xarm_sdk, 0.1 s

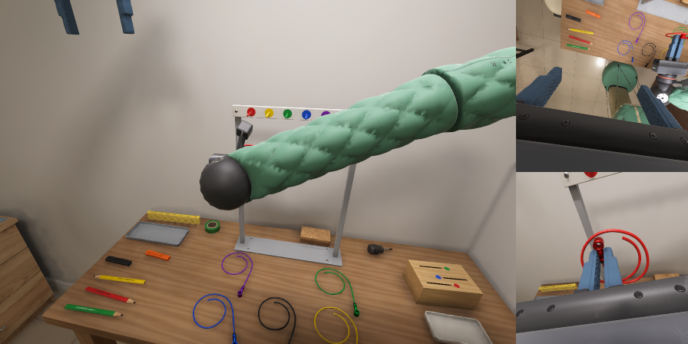R 683 167 413, 97 12 -21, 12 -99 0, 8. L 602 416 690, 0 0 -100, 0 -100 0, 110. Camera 151 23 651, 88 18 -45, 20 -98 0
right.set_servo_cartesian([682.7, 166.9, 413.3, 179.8, -78.0, 7.3])
right.set_gripper_position(60)
left.set_servo_cartesian([601.6, 415.8, 690.3, 179.9, 0.1, 0.0])
left.set_gripper_position(850)

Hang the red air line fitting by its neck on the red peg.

right.set_servo_cartesian([692.7, 171.8, 445.9, 177.7, -85.5, 4.3])
right.set_gripper_position(0)
left.set_servo_cartesian([602.0, 415.4, 690.1, 180.0, 0.0, 0.1])
